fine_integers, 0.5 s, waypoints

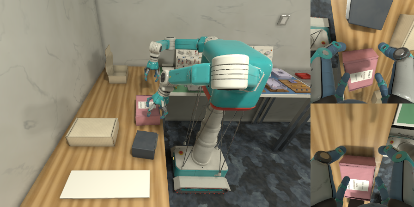R 475 -137 179, 13 1 -99, -78 62 -10, 85, tips 0 -49 124, 49 0 123, 0 49 123, -49 0 123. L 443 245 176, 29 -11 -95, 62 78 10, 84, tips 0 49 124, 49 0 123, 0 -49 123, -49 0 123. Base. Camera 454 892 692, -1 -81 -59, -100 0 3
47456,-13662,17882,-13193,27139,-787,8489,0,-4897,12350,4886,0,12316,0,4932,12321,-4901,0,12343,44347,24505,17607,9544,26626,-31,8385,0,4864,12354,4892,0,12302,0,-4862,12332,-4924,0,12313,0,0,0

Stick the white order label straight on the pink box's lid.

done
